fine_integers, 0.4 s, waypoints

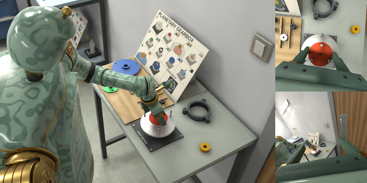R 414 -332 1318, 39 92 -7, 92 -39 -6, 110. L 412 278 902, 34 12 -93, 28 -96 -2, 78. Base. Camera 256 -589 1867, 5 73 -69, 100 -7 0
41415,-33164,131813,-15753,-9802,-14133,11000,41192,27750,90194,-29886,-4279,-5493,7783,0,0,0

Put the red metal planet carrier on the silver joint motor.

41414,-33179,131885,-15752,-9804,-14137,11000,41129,27652,89294,-29900,-4233,-5474,6600,2,29,-10
